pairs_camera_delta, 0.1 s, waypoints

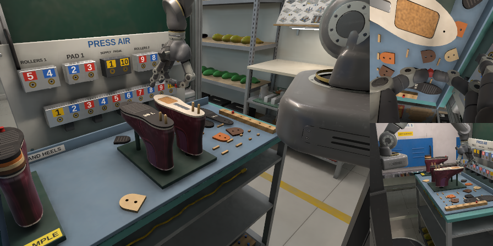R -34 -145 927, -3 89 46, -82 -28 49, 6, tips 0 -17 157, 30 97 176, 0 12 159, -30 103 174. Base. Camera 479, -2 -91 -42

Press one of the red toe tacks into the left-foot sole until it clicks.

position x=-22 y=+0 z=-19 rotation rx=-0.5 ry=-8.7 rz=-4.0 grip=-6 thumb thumb_x=+0 thumb_y=+11 thumb_z=-7 index index_x=+0 index_y=+0 index_z=+0 middle middle_x=+0 middle_y=-20 middle_z=-12 ring ring_x=+0 ring_y=+5 ring_z=-4 | base forward=+0 left=+0 turn_left=+0.0
